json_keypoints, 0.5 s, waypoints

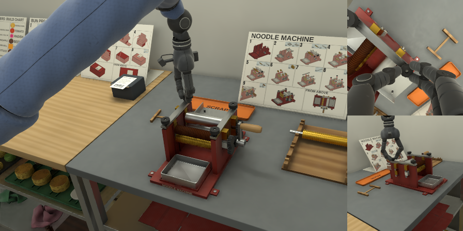R 559 -731 184, 1 0 -100, 99 14 1, 15, tips 0 -19 175, 15 19 177, -15 19 177. Base. Camera -506 -666 760, 85 -1 -52, -7 -99 -11
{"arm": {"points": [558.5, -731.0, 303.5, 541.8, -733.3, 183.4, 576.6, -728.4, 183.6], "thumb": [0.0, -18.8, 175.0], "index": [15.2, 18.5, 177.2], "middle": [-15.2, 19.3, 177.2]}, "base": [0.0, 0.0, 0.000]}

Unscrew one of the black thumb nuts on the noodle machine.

{"arm": {"points": [558.7, -732.9, 304.5, 555.3, -742.2, 184.5, 564.0, -723.2, 184.6], "thumb": [0.0, 5.1, 164.0], "index": [15.2, -1.5, 169.2], "middle": [-15.2, -0.9, 169.1]}, "base": [0.3, 0.7, 0.001]}
